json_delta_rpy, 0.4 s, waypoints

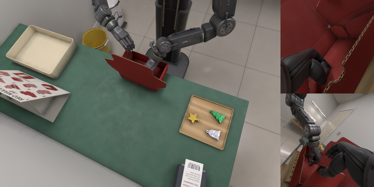R 334 -89 156, 20 44 -87, 36 80 49, 43, tips 12 12 105, 18 68 105, 3 68 105, -10 68 102, -23 70 92. L 389 23 13, 14 -6 -99, -91 38 -15, 0, tips 18 -37 68, 14 -42 105, 5 -36 62, -8 -34 55, -19 -32 50. Base. Camera 778 244 869, -29 -22 -93, -40 91 -9

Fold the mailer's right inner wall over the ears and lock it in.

{"right": {"position": {"x": -1.7, "y": -66.3, "z": -22.1}, "rotation": {"roll": 0.2, "pitch": 0.1, "yaw": 0.0}, "grip": 0.52, "thumb": {"thumb_x": 0.6, "thumb_y": 0.6, "thumb_z": -0.1}, "index": {"index_x": 0.0, "index_y": -0.5, "index_z": -0.3}, "middle": {"middle_x": 0.0, "middle_y": -0.1, "middle_z": 0.0}, "ring": {"ring_x": 0.0, "ring_y": -0.1, "ring_z": 0.0}}, "left": {"position": {"x": 1.4, "y": 1.0, "z": -7.1}, "rotation": {"roll": 0.4, "pitch": 0.4, "yaw": 0.1}, "thumb": {"thumb_x": 0.5, "thumb_y": -0.1, "thumb_z": 0.9}, "index": {"index_x": -2.9, "index_y": -13.7, "index_z": 1.9}, "middle": {"middle_x": 0.0, "middle_y": 0.0, "middle_z": -0.1}, "ring": {"ring_x": 0.0, "ring_y": 0.0, "ring_z": -0.1}, "little": {"little_x": 0.0, "little_y": 0.0, "little_z": -0.1}}, "base": {"forward": 0.0, "left": -0.1, "turn_left": 0.0}}
